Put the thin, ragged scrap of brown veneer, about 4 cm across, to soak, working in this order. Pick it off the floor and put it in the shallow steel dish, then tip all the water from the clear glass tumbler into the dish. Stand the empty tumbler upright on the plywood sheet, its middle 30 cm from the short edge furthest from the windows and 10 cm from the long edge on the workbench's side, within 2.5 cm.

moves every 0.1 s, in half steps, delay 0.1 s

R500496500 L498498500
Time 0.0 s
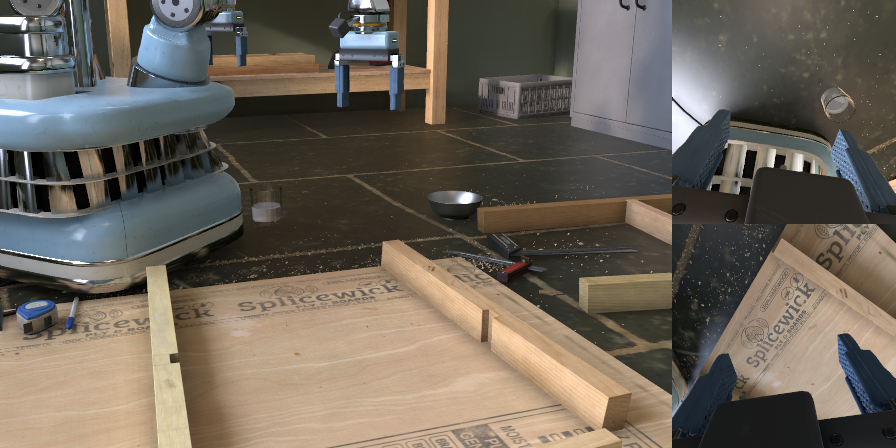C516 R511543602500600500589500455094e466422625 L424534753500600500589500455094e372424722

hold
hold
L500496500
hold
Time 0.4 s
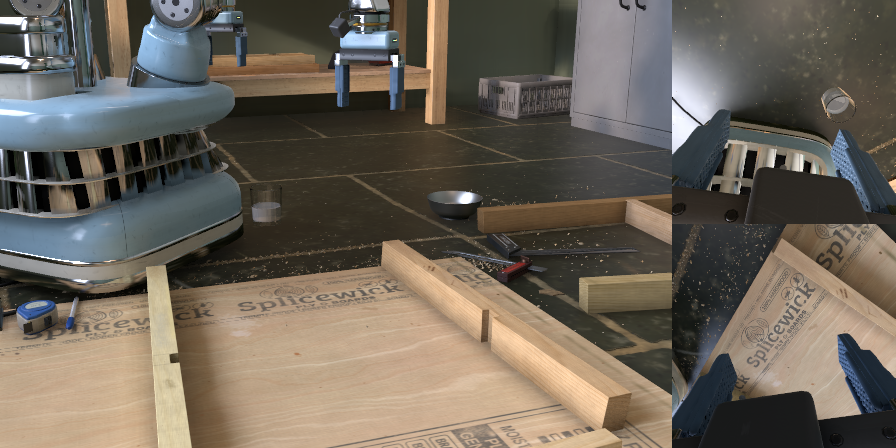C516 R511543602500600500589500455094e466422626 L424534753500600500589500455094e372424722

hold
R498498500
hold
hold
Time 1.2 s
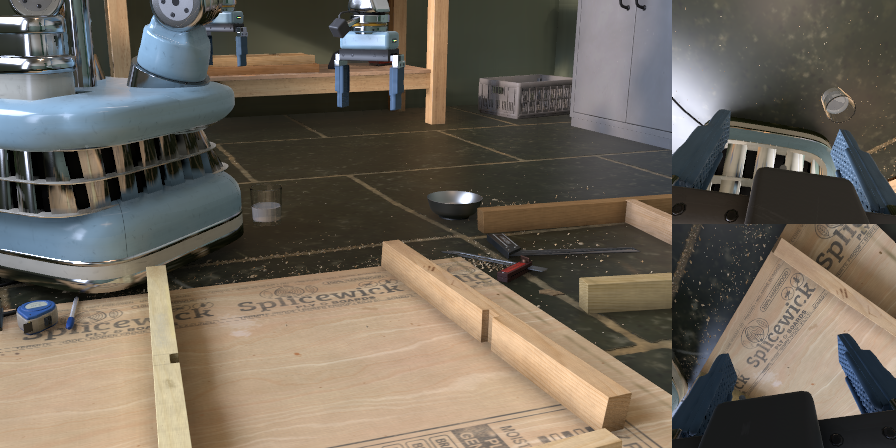C516 R511543602500600500589500455094e466422626 L424534753500600500589500455094e372424722

hold
hold
hold
hold
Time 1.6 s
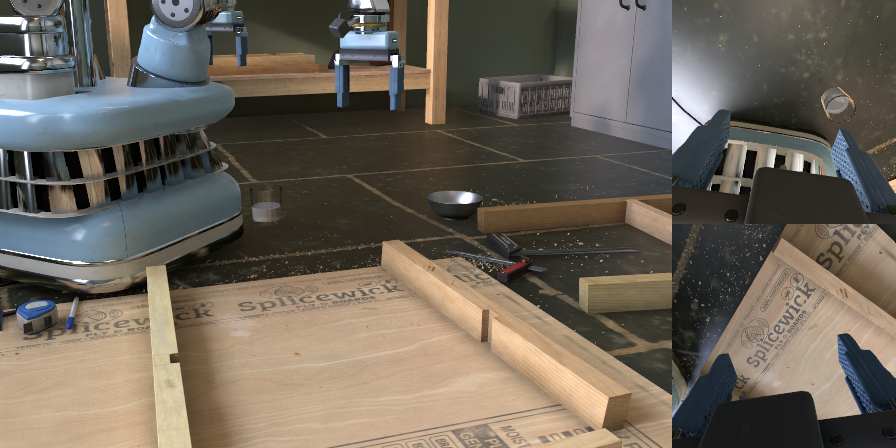C516 R511543602500600500589500455094e466422625 L424534753500600500589500455094e372424722

hold
hold
hold
hold
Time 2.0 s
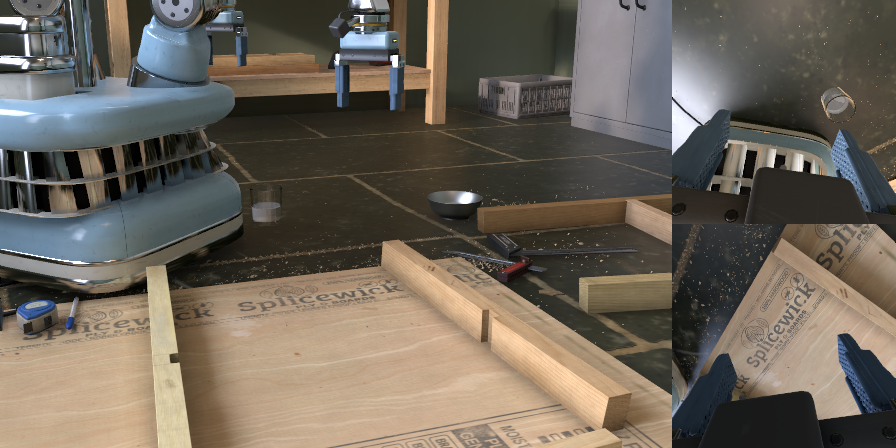C516 R511543602500600500589500455094e466422625 L424534753500600500589500455094e372424722

hold
hold
hold
hold
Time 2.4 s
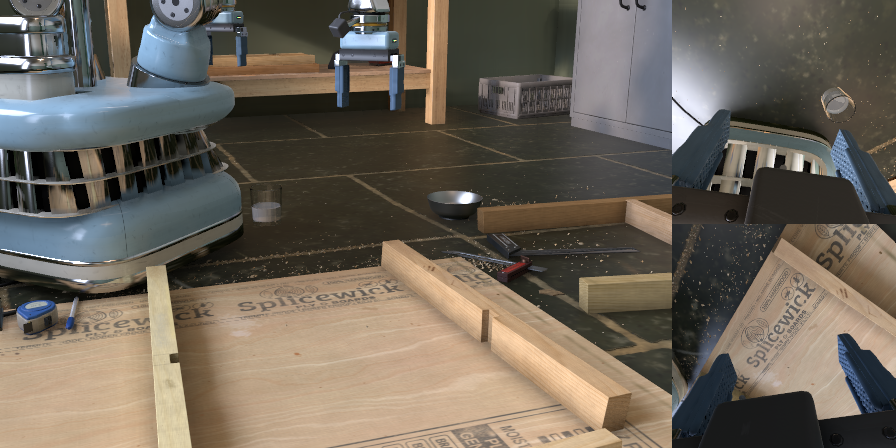C516 R511543602500600500589500455094e466422625 L424534753500600500589500455094e372424722

hold
hold
hold
hold
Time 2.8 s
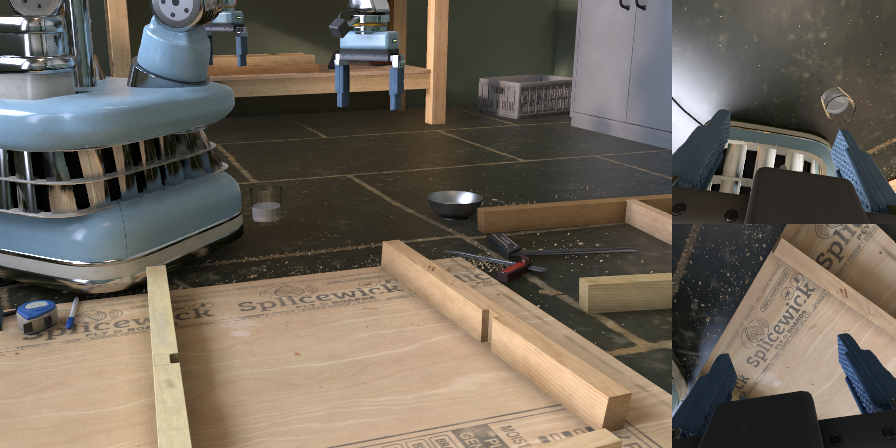C516 R511543602500600500589500455094e466422626 L424534753500600500589500455094e372424722

hold
hold
hold
hold
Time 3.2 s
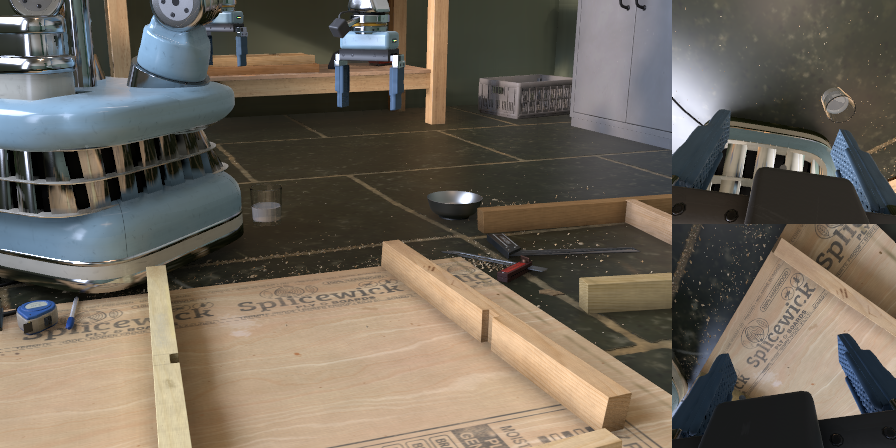C516 R511543602500600500589500455094e466422626 L424534753500600500589500455094e372424722

hold
hold
hold
hold
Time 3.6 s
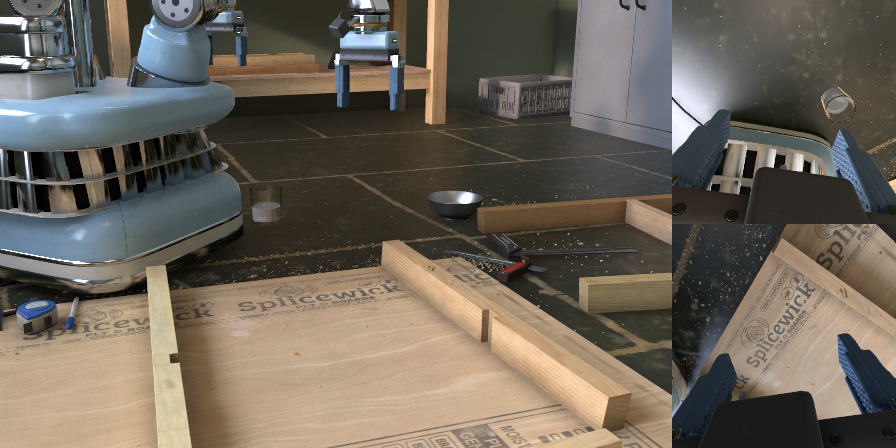C516 R511543602500600500589500455094e466422626 L424534753500600500589500455094e372424722

hold
hold
hold
hold
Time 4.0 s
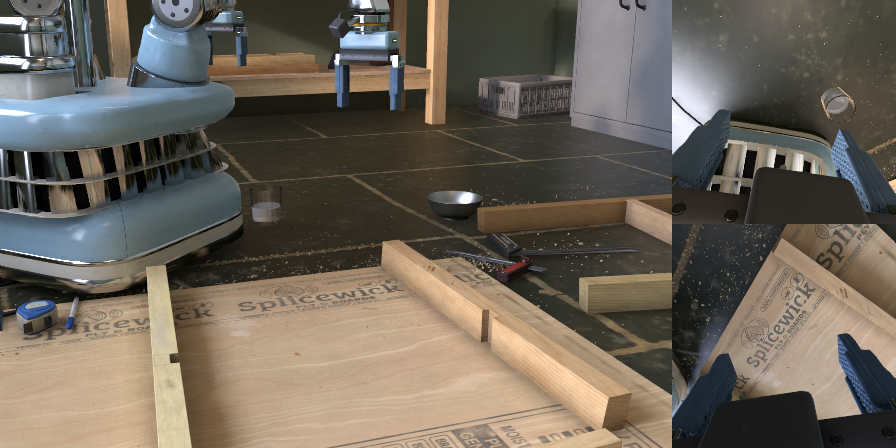C516 R511543602500600500589500455094e466422626 L424534753500600500589500455094e372424722

hold
hold
hold
hold
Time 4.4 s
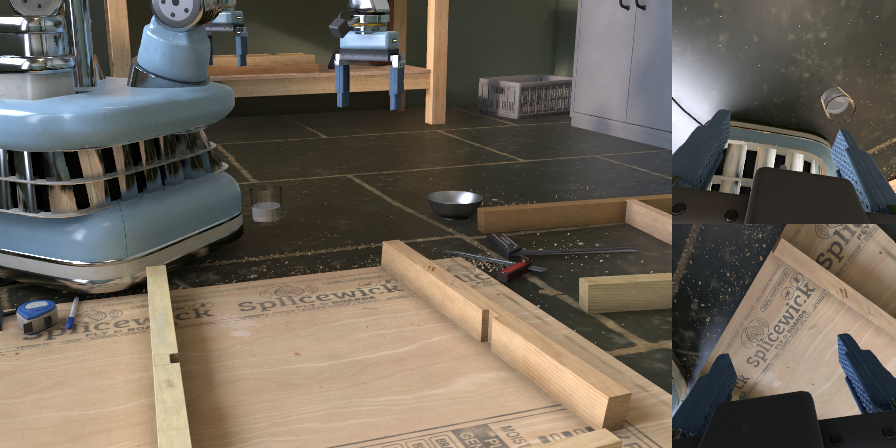C516 R511543602500600500589500455094e466422626 L424534753500600500589500455094e372424722

hold
hold
hold
hold
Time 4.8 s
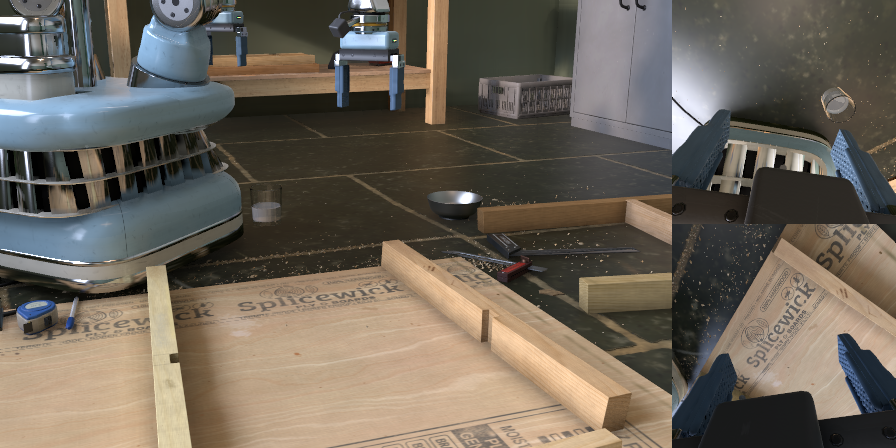C516 R511543602500600500589500455094e466422626 L424534753500600500589500455094e372424722

hold
hold
hold
hold
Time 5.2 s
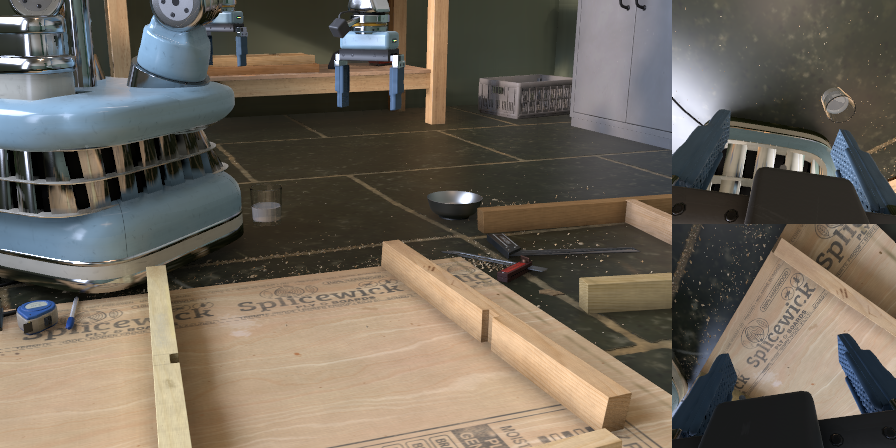C516 R511543602500600500589500455094e466422626 L424534753500600500589500455094e372424722

hold
hold
hold
hold
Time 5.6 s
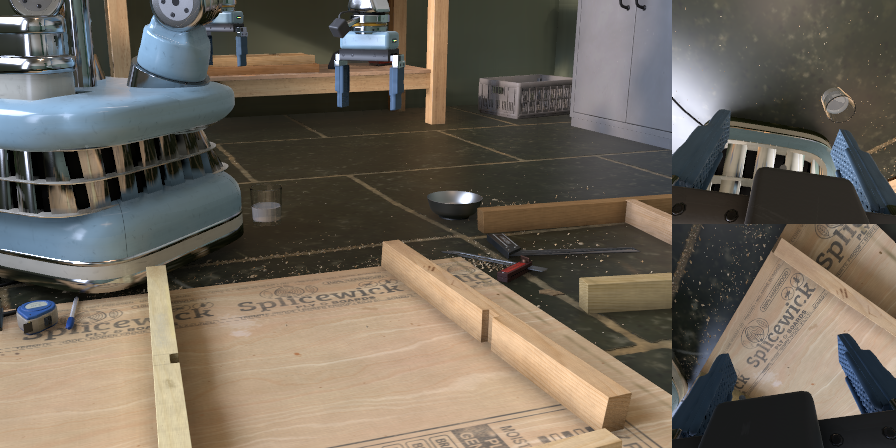C516 R511543602500600500589500455094e466422626 L424534753500600500589500455094e372424722

hold
hold
hold
hold
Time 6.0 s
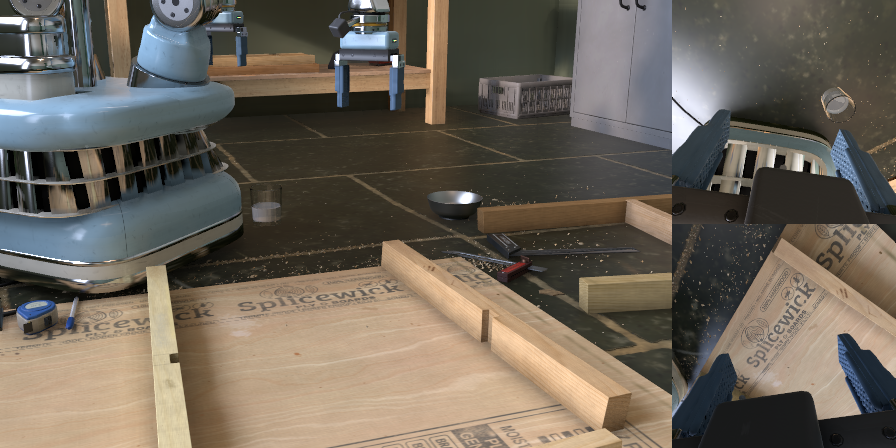C516 R511543602500600500589500455094e466422626 L424534753500600500589500455094e372424722

hold
hold
hold
hold
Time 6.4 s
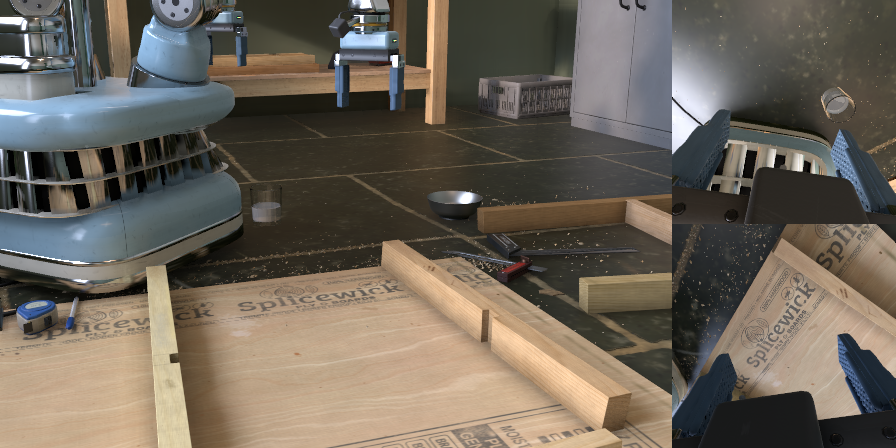C516 R511543602500600500589500455094e466422626 L424534753500600500589500455094e372424722

hold
hold
hold
hold
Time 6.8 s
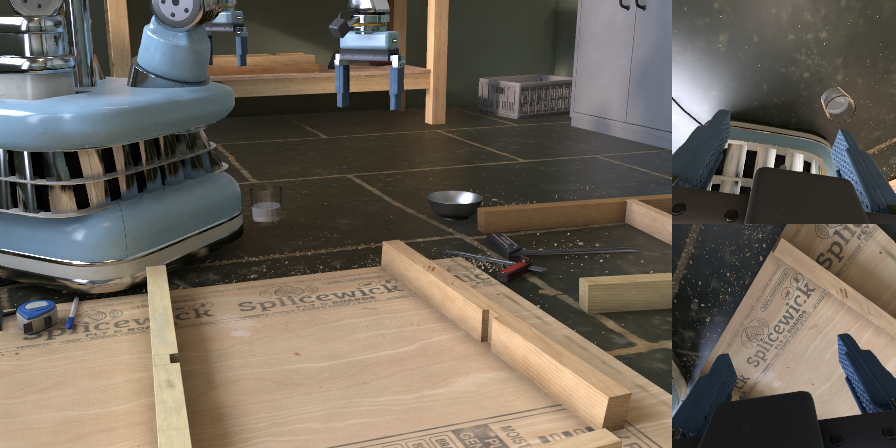C516 R511543602500600500589500455094e466422626 L424534753500600500589500455094e372424722

hold
hold
hold
hold
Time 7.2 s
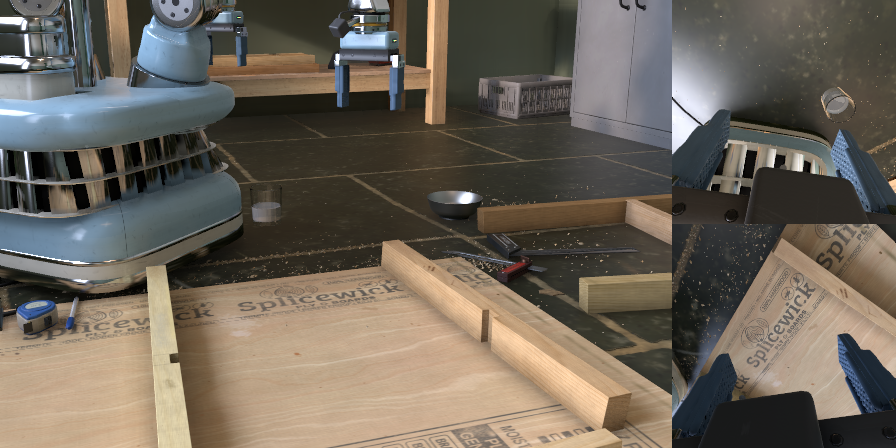C516 R511543602500600500589500455094e466422626 L424534753500600500589500455094e372424722

hold
hold
hold
hold
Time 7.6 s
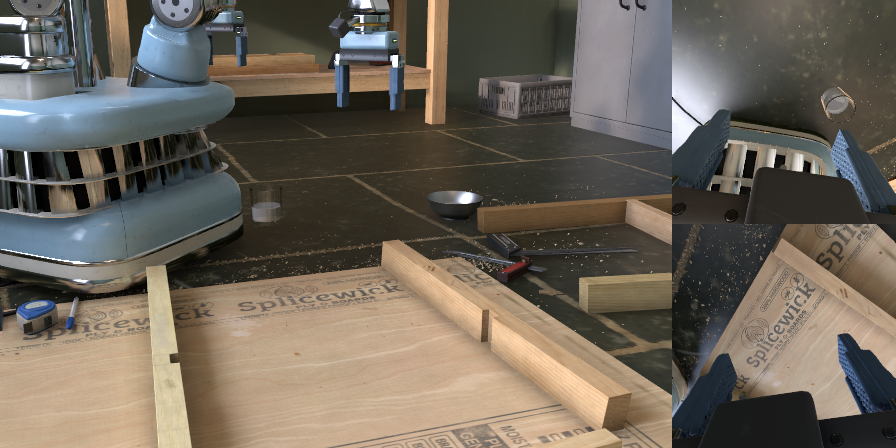C516 R511543602500600500589500455094e466422626 L424534753500600500589500455094e372424722

hold
hold
hold
hold
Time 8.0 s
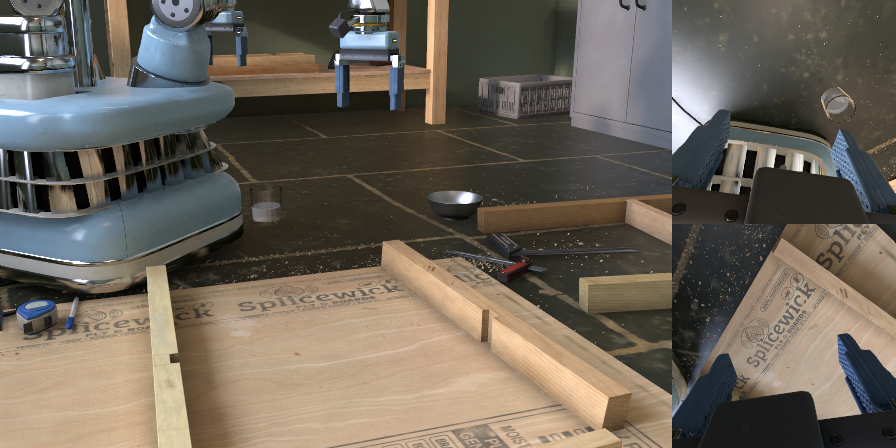C516 R511543602500600500589500455094e466422626 L424534753500600500589500455094e372424722

hold
hold
hold
hold
